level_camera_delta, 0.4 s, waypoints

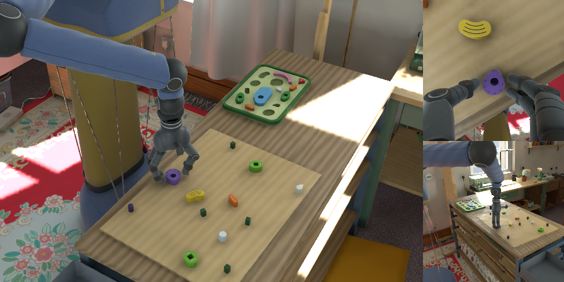R -104 1147 1265, 0 100 0, -95 0 -32, 55, tips 0 -39 176, 15 38 178, -15 38 178. Base. Camera 1185, 1 63 78, 100 -1 0

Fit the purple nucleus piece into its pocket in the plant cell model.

R502500503500500500501t500500500i500500500m500500500 B500500500
